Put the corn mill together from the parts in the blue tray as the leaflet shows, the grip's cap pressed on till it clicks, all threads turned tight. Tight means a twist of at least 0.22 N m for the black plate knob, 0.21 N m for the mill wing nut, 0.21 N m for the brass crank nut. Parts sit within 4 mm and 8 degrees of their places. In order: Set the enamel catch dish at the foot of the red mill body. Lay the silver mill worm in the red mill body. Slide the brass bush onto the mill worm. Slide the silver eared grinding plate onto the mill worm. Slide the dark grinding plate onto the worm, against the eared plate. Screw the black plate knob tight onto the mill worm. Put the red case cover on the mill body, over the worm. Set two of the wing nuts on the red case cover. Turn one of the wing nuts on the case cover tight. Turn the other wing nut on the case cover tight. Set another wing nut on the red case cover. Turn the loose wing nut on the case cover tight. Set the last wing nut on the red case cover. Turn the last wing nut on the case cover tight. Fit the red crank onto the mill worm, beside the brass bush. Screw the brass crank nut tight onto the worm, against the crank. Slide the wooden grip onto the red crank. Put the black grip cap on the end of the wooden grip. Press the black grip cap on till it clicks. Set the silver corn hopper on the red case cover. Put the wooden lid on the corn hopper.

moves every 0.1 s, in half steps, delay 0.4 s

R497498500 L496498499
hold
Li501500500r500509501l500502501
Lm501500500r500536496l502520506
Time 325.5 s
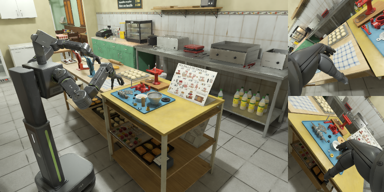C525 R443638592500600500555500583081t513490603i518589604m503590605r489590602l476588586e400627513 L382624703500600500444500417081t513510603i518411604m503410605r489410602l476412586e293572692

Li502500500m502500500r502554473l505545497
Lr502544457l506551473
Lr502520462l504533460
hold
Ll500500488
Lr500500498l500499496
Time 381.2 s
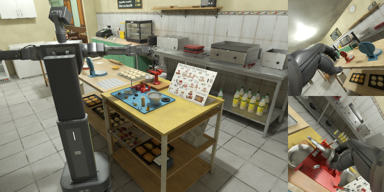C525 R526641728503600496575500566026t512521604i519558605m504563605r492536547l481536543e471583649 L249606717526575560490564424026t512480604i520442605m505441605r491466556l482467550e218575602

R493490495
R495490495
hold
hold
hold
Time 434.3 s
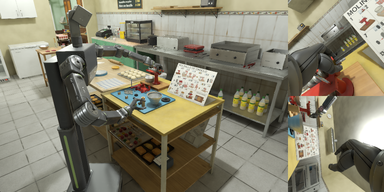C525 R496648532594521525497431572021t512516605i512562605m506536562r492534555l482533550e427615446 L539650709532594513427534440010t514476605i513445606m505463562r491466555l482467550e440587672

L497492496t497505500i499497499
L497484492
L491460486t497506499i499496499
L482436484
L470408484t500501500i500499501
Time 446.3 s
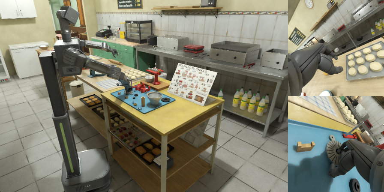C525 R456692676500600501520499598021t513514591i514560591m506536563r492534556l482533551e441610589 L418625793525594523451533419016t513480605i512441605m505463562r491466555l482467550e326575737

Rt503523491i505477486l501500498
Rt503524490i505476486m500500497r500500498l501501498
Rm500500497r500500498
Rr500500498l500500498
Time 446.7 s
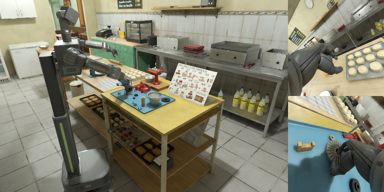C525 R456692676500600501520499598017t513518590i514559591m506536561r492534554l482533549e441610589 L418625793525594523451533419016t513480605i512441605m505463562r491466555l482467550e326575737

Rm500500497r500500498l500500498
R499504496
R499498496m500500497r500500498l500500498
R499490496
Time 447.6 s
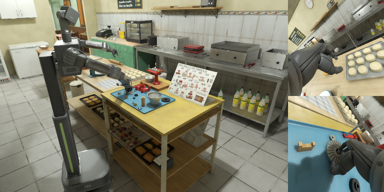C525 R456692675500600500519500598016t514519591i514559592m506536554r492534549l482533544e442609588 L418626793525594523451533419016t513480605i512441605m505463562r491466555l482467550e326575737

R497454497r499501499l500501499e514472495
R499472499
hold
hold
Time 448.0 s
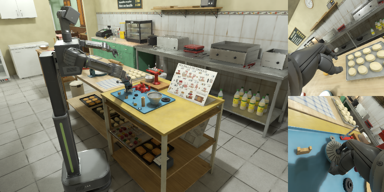C525 R456685675500600500519500598017t514519591i514559592m506537553r492535548l482534543e444606586 L418625793525594523451533419016t513480605i512441605m505463562r491466555l482467550e326575737

hold
hold
Lt500501500i500499500m500500501
Lt500507501i501492501m499499510
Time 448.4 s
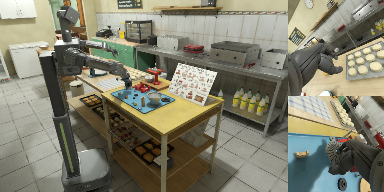C525 R456679675500600500519500598017t514519591i514559592m506537553r491536547l482535543e446602585 L418625793525594523451533419016t513480605i512441605m505463562r491466555l482467550e326575737

Lt500518501i503482501m499490527
R497496497 Lt500525499i505475499m498467539
Lt500523497i503480498m500449531
Li505488498m501460515
Lm501476502
hold
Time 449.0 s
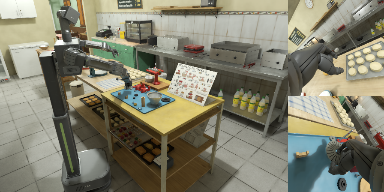C525 R456679675500600500519500598017t514519591i514559592m506537553r491536547l482535543e446602585 L418625793525594523451533419027t512487606i513432607m504463574r491466555l482467550e326575737

hold
hold
hold
hold
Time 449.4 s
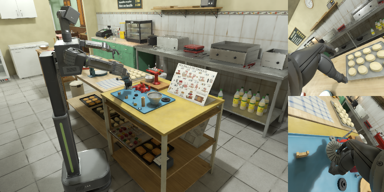C525 R456679675500600500519500598017t514519591i514559592m506537553r491536547l482535543e446602585 L418625793525594523451533419081t512509603i519411605m505414605r491466555l482467550e326575737

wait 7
R502492496503500497500 L502496487499502499500t500491502i500503501m501504501
R503488494506500492500 L509496475496504498500t500486502i500508501m501509501
R510478490509498483500t501524488r500501500 L523496451490506498500t500484501i500512501m500512500
R516472488509496475500 L537494431485510498500t500488500i500511500m500511500
R523462484513494467500 L550492407480514496500t500490500i500510500m500511500
R528456483516494461500 L559492393477518496500t500488500i500510500m500512500
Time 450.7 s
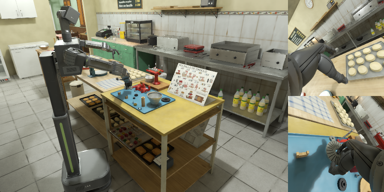C525 R456679675500600500519500598017t514519591i514559592m506537553r491536547l482535543e446602585 L419625793525594523451533419081t512509603i520412605m505412605r491466555l482467550e326575737

R530454483520494457500 L564492384475518496500t500492500i500510500m500512500
R530452483520494457500 L564492381473520495500t500495500i500510500m500511500
R532454481519494455500 L566492379473520495500t500497500i500505500m500506500
R532454481519494455500 L564492381473520495500t500499499i500502499m500502499
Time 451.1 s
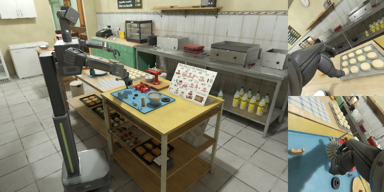C525 R459675674512599505517493598017t514519591i514559592m506537553r491536547l482535543e448603580 L424625783528595515448528420053t512492605i520426606m505426606r491466555l482467550e327575738

R533454483519494455500 L566494379473520495500t501489498i499506499m500505498r500500499l500500499
R535454482520494454500 L567492381473520495500t500499500i500502500m500501500r501500500l501500500
R533456483520494454500e486530461 L567492381473520495500t501491498i500506499m500505499r500500499l500500499e561500504
R533456480519494455500e483530464 L567492381473518495500t500504501i500499500m500498501r500500501l500500501
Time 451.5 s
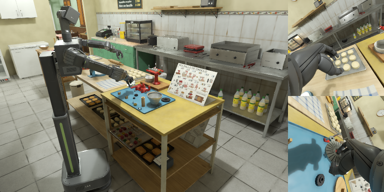C525 R465668672536592516510479597017t514519591i514559592m506537553r491536547l482535543e447607571 L435624764531595498440518422032t512483605i520438606m505439606r491466555l482467550e332575739

R532456481519492455500 L566492379473518495500i500499500
R533456483519492455500 L566494379473518495500
R535458482517494454500 L566494379473520495500m500499500
R535458482519494455500 L566494379473520495500
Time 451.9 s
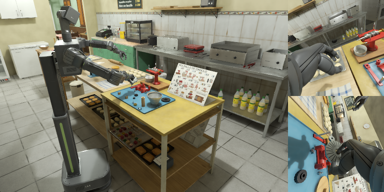C525 R473659669559575528498466594017t514519591i514559592m506537553r491536547l482535543e445613562 L448623741532592478431507428021t513476603i520443605m505443604r492466555l482467549e344576740

R536458483520494454500 L567494381473520495500
R533458483520494454500e447564492 L567494381473520495500
R530462483517496457500e440564503 L568494380473518495500e586512478
R528468483513496464500e460542504 L567494381473518495500e586512472
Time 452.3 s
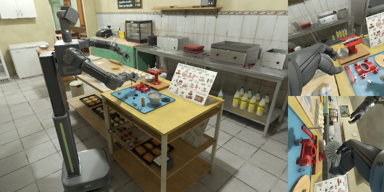C525 R478652668573558537486459590017t513519592i514559592m506537553r491536547l482535543e441618558 L458622723531587463424499435028t513481605i520441605m505440605r492466556l482467551e352577739

R522478485508498473500e470530509 L561494389475516493500e580512469
R515482489506498480500e491510505 L552496403479514495500
L540496425485512495500
L526496449489508497500
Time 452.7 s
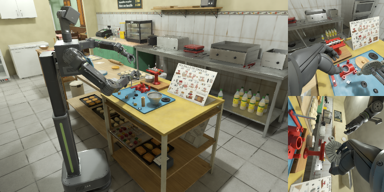C525 R485644666584530545471455584017t513519592i514559592m506537553r491536547l482535543e431629556 L472621701528578444416491446028t513481605i520441605m505440605r492466556l482467551e369579735

L511496471
hold
hold
L497498497
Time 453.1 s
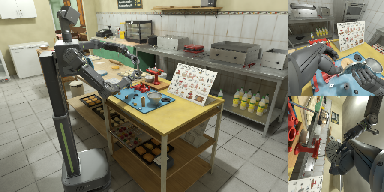C525 R488641664586520547466455582017t513519592i514559592m506537553r491536547l482535543e430631556 L480621686525571434412487454028t513481605i520441605m505440605r492466556l482467551e377581732

hold
hold
hold
hold
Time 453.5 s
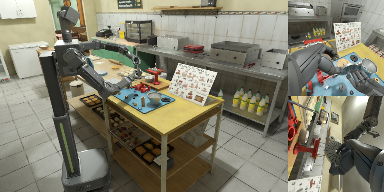C525 R488641664586519547465455582017t513519592i514559592m506537553r491536547l482535543e430631556 L481620683524569432411487455028t513481605i520441605m505440605r492466556l482467551e380581731

R496494498 L496498498
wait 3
L499506493500500497500
L499514484499500496500
L501526475499502493500
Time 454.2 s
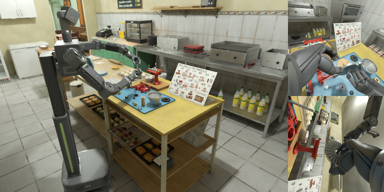C525 R488641664586519547465455582017t513519592i514559592m506537553r491536547l482535543e430631556 L481621683524569432411487455028t513481605i520441605m505440605r492466556l482467551e380581731

L504534466498502491500
L506534465
L504530466499500496500
L505524470
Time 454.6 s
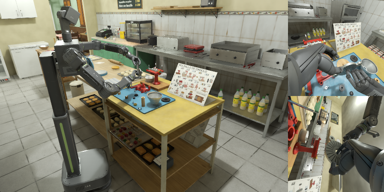C525 R488641664586519547465455582017t513519592i514559592m506537553r491536547l482535543e430631556 L482622682525568431411488455028t513481605i520441605m505440605r492466556l482467551e380582731

L505522470500500497500
L507518475
L505516479
L503510486
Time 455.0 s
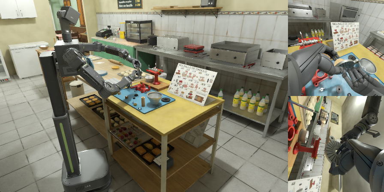C525 R488641664586519547465455582017t513519592i514559592m506537553r491536547l482535543e430631556 L483628677527567431411491456028t513481605i520441605m505440605r492466556l482467551e382586729

hold
hold
Lt500497500i500502500m500503500
Lt500494500i500504500m500505500
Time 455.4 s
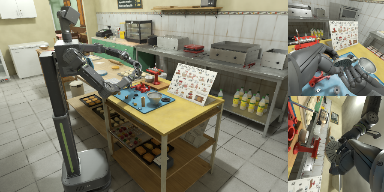C525 R488641664586519547465455582017t513519592i514559592m506537553r491536547l482535543e430631556 L484631673527566430410491456028t513481605i520441605m505440605r492466556l482467551e384589727

Li500504500m500505500
Lt500495500i500504500m500505500
Lt500496500i500504500m500505500
Lt500496500i500504500m500505500
Lt500495500i500504500m500505500
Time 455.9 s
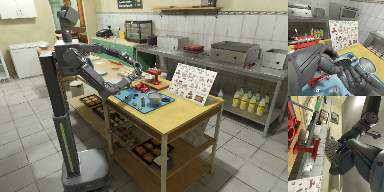C525 R488641664586519547465455582017t513519592i514559592m506537553r491536547l482535543e430631556 L485631673528566430410491456024t513479605i520442605m505443605r492466556l482467551e384590727

Lt500495500i500504500m500505500
Lt500495500i500505500m500505500
Li500505500m500500499
Lt500500499i500505500m500500499
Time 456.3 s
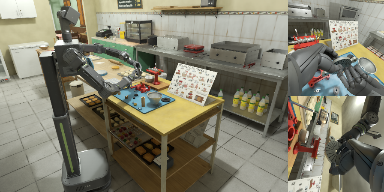C525 R488641664586519547465455582017t513519592i514559592m506537553r491536547l482535543e430631556 L485632673528566430410491456012t513473605i520447605m505449605r492466556l482467551e384590727

Rt501524487i505476484 Lt500493498i500502499m500504498r500500499l500500499
Lt501484494i499505497m499509497r500500498l501500498
Lt502476490i498509495m499512495r500500497
R496496498 L496498496t503476490i498510496l501500498
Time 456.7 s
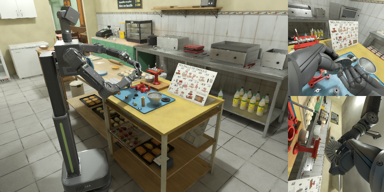C525 R488641664586519547465455582017t513519592i514559592m506537553r491536547l482535543e430631556 L485631673528566431410491456006t513470605i520452606m506452606r492466556l482467551e384590727

Lt503477490r500500498l501500498
Lr500500498
Li497510496m498512494r500500498l500500498
Lr500500498l500500498
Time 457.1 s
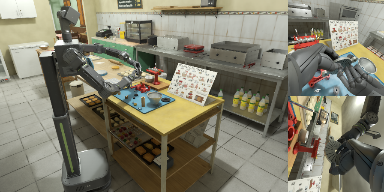C525 R488641664586519547465455582017t513519592i515559592m506537553r491536547l482535543e430631556 L485632673528566431410491456003t513468604i520453605m506453605r492466553l483467548e384590727

hold
Lt504478490r500500498l500500498
hold
R497496497
Rt501513495i502486494 Lr500499498l500499499
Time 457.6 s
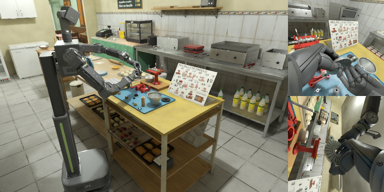C525 R488641664586519547465455582017t513519592i515559592m506537553r491536547l482535543e429631556 L484632673528566431410492456003t512468604i519453605m503453605r492466551l482467546e384590727

Rt500499500i500499500
Ri500501500
Rt499498500i499502500
Rt499498500i499503500
Rt499497500i499504500
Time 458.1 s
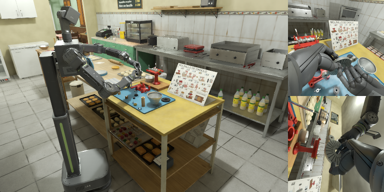C525 R488641664586519547465455582017t514519592i516559593m506537553r491536547l482535543e430631556 L485632673528566431410492456003t512468604i519452605m503453605r492466549l482467544e384590727

Rt500495499i499508499m500499503r500499503l500499503 Lt503478490i499511495r499499499l500499499
Rt500496499i498508499m500499506
Ri498506499m500499506r500498506l501498505
Ri498504499m500500505r500500503l500500503
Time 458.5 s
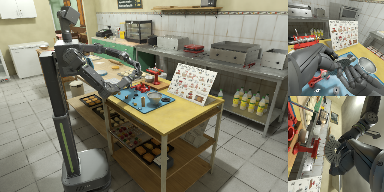C525 R488641664586519547465455582020t513516592i515561593m506537553r491536547l482535543e429631556 L485632673528566431410491456003t512468604i519452605m503454605r492465548l482466543e384590727

R494496497m500501504r500500503l501498503
R486496494t500501500i498502500r500500502l500499502
R474492486l501499502
R463490480
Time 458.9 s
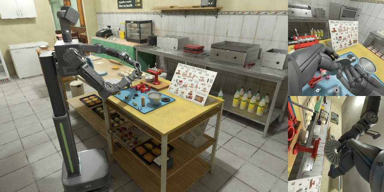C525 R488641664586519547465455582027t513512591i514567591m506536558r491535550l482534546e429631556 L485632673528566431410492456003t512468605i520453605m503454605r491465547l482465543e384590727

R450486473i500498500r500500501e471518469
R439482466i500497500
R439482466
R450486473r500499501
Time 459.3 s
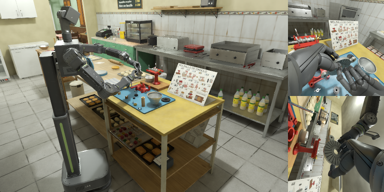C525 R486640663586519547465455582028t513513591i513569591m506537562r492534554l482533549e426634554 L485632673527567431410491456003t512468605i520453605m503454605r491465547l482465543e384590727

R467492482
hold
Lt502478490i497511495m502512493r500499500
hold
